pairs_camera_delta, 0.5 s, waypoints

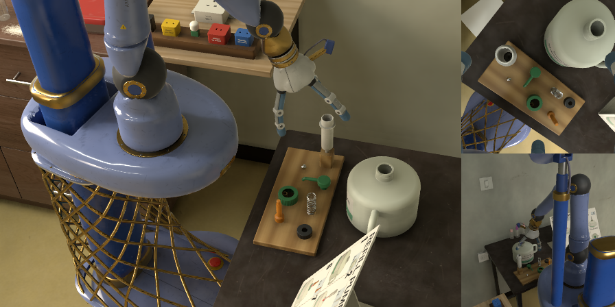R 176 -94 1601, 44 65 62, -14 74 -66, 142, tips 0 -82 147, 71 41 147, -71 41 147. Base. Camera 1328, -9 -70 -71

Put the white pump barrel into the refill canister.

position x=+23 y=-9 z=+37 rotation rx=+0.5 ry=-7.7 rz=+7.0 grip=-29 thumb thumb_x=+0 thumb_y=+16 thumb_z=+0 index index_x=-17 index_y=-10 index_z=+0 middle middle_x=+17 middle_y=-10 middle_z=+0
